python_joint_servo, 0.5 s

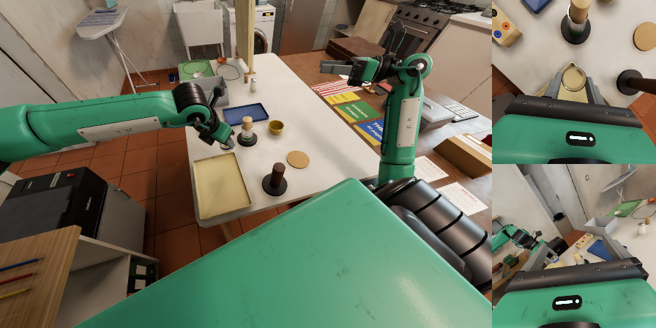R joints 4 47 45 113 -69 75 -18, 481 -485 1102, 71 70 -7, 66 -70 -26, 110. L joints 96 9 -94 104 -100 65 36, 504 -154 918, 20 -37 -91, -88 -47 0, 47. Torso joints 537. Camera 120 -36 1319, 53 -27 -80, -46 -89 0
right.servo_j([0.072, 0.819, 0.788, 1.973, -1.197, 1.310, -0.319])
right.gripper.move(0.110)
left.servo_j([1.670, 0.162, -1.642, 1.815, -1.750, 1.130, 0.630])
left.gripper.move(0.047)
torso.move(0.537)

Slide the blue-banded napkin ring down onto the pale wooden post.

left.servo_j([1.747, -0.055, -1.597, 1.493, -1.685, 1.205, 0.707])
left.gripper.move(0.036)
